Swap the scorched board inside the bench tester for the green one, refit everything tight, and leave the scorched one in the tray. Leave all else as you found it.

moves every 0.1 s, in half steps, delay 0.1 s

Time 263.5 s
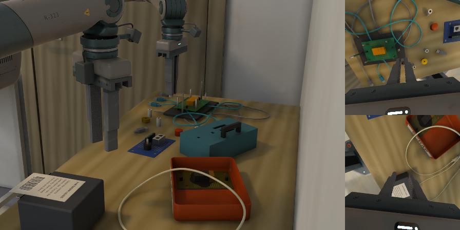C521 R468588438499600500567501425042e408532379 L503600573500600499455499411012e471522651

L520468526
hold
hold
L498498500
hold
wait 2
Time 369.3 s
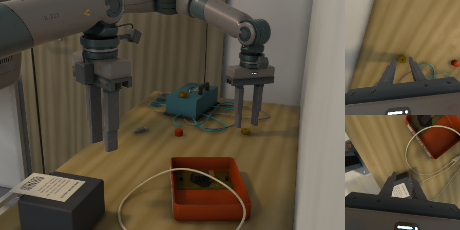C521 R468588437499600500567501425042e408532379 L557614535500600500405500469042e498527594

L498530500
L498524500
L498514500
hold
hold
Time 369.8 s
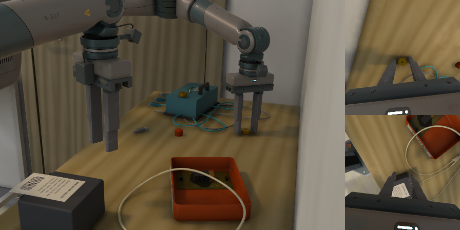C521 R469588437499600500567501425042e408532379 L557619535500600500405500469042e498530594

L498498500500500500495
hold
L496498501500500500495
hold
L498498502500500500495
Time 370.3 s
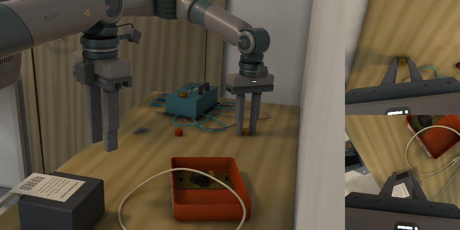C521 R468588437499600500567501425042e408532379 L557620535500600500405500469032e498530593

hold
L498498500500500500495
hold
L496498501500500500495
hold
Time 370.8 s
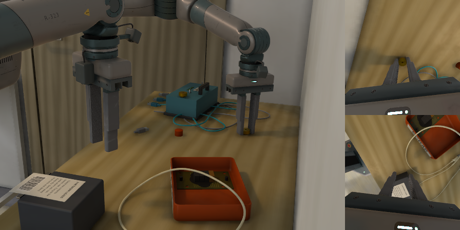C521 R468588437499600500567501425042e408532379 L557620535500600500405500469025e498530593

L498498502500500500495
hold
L498498500500500498504
hold
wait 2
R500498518501500496460 L496482503
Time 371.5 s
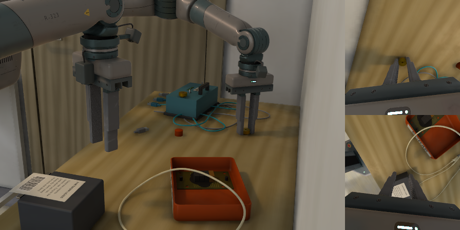C521 R468588437499600500567501425042e408532379 L557620535500600500405500469025e498530594

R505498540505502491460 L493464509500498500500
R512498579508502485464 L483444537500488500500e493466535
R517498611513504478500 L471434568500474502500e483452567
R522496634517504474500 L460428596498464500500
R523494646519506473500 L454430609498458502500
